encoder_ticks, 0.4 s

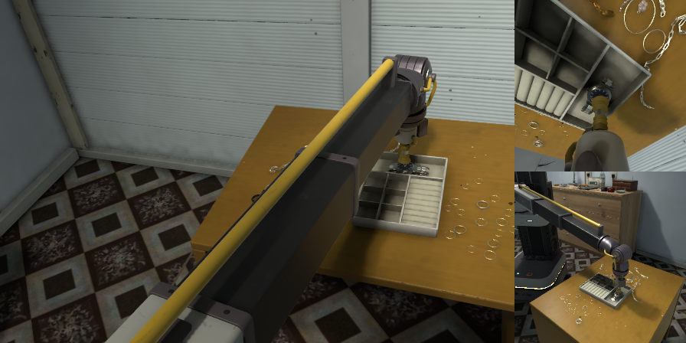R joints -51 82 258 260 0 -82 35, 676 765 30, 0 0 -100, -27 96 0, 40. Torso joints 364. Camera 299 -29 702, 8 79 -61, 97 -20 -13
1471,2985,258,260,2049,1112,2444,40,364

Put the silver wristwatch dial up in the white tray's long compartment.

1471,3021,255,257,2049,1075,2444,40,364
